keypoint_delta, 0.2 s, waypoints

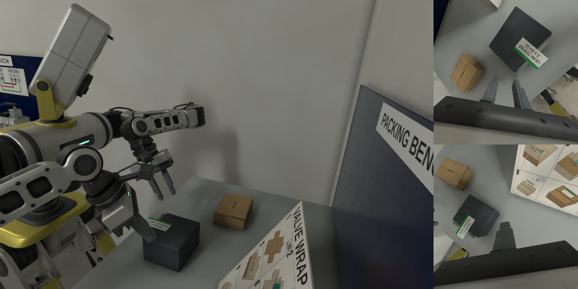R -122 362 439, 49 85 19, 36 0 -93, 0. L -129 393 661, 44 89 -12, -90 43 -11, 30. Base. Camera 1382, 2 33 94, 100 -5 0

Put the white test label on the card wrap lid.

R500500500499500500499500500 L472503484513497500510490487
